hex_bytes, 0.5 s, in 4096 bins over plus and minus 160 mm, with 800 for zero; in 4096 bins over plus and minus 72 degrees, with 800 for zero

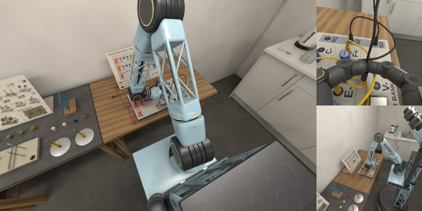R 83 690 591, 83 41 38, 45 -8 -89, 0, tips 0 -15 158, 30 126 155, 0 4 161, -30 126 155. Base. Camera 790, 0 83 56, 100 0 0

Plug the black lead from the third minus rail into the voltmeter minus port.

7EE8D77E57FE7ED7F9FFF800800800800800800800800800800800800800800800
